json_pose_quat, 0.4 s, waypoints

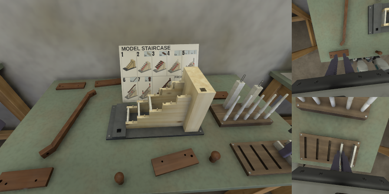R 333 -552 751, 0 0 -100, -2 -100 0, 7. L 389 380 953, 0 0 -100, 0 -100 0, 22. Base. Head -5 42. Camera 153 -7 1237, 74 -6 -67, -8 -100 0
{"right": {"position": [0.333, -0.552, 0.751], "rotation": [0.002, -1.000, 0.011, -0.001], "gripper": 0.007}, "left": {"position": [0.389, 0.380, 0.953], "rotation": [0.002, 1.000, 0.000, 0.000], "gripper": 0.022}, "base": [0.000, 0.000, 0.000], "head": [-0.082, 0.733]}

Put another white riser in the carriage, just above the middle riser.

{"right": {"position": [0.339, -0.441, 0.826], "rotation": [0.001, -1.000, 0.011, 0.000], "gripper": 0.000}, "left": {"position": [0.389, 0.379, 0.953]}}
